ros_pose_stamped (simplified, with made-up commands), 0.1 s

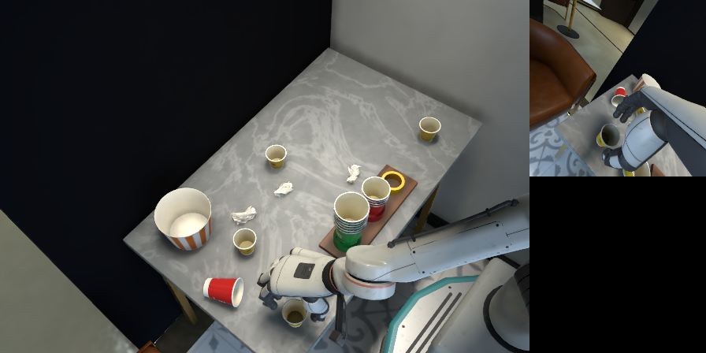R 444 349 86, 0 1 -100, 95 31 0, 73, tips 21 19 177, 33 114 178, 9 113 178, -14 57 94, -30 56 85. Base. Camera 178 628 1152, 42 -38 -82, -74 -67 -7
pose: {position: {x: 0.4438, y: 0.3493, z: 0.0862}, orientation: {x: -0.588, y: -0.809, z: -0.005, w: 0.003}}
gripper: {position: 0.0729}
thumb: {thumb_x: 0.0212, thumb_y: 0.0193, thumb_z: 0.1767}
index: {index_x: 0.0335, index_y: 0.1136, index_z: 0.1780}
middle: {middle_x: 0.0086, middle_y: 0.1134, middle_z: 0.1776}
ring: {ring_x: -0.0139, ring_y: 0.0574, ring_z: 0.0940}
little: {little_x: -0.0300, little_y: 0.0557, little_z: 0.0848}
base: {forward: 0.0000, left: 0.0000, turn_left: 0.000}

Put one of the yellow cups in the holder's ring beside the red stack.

pose: {position: {x: 0.4440, y: 0.3492, z: 0.0687}, orientation: {x: -0.588, y: -0.809, z: -0.005, w: 0.004}}
gripper: {position: 0.0661}
thumb: {thumb_x: 0.0212, thumb_y: 0.0248, thumb_z: 0.1767}
index: {index_x: 0.0335, index_y: 0.1081, index_z: 0.1780}
middle: {middle_x: 0.0086, middle_y: 0.1084, middle_z: 0.1776}
little: {little_x: -0.0304, little_y: 0.0558, little_z: 0.0842}
base: {forward: 0.0001, left: 0.0000, turn_left: 0.000}
